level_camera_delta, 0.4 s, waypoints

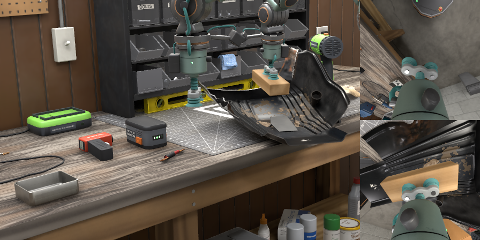R 256 296 1698, -3 99 13, -20 -14 97, 0. L 19 238 1113, 0 100 0, -11 0 -99, 40. Camera 462, -1 24 97, 100 4 0

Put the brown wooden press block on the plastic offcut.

R540520516502506500500 L500500500
